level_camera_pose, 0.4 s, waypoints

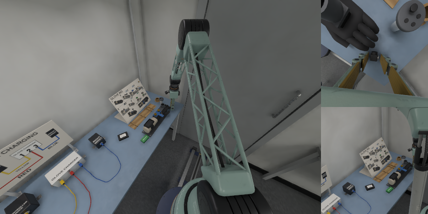R 130 828 869, 0 100 0, 1 0 100, 49. Base. Head -14 44. Camera 857, 0 69 72, 100 0 0
R532707467500600500501500600049 B500500500 E500500

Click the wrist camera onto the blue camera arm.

R534699467490599500501500600049
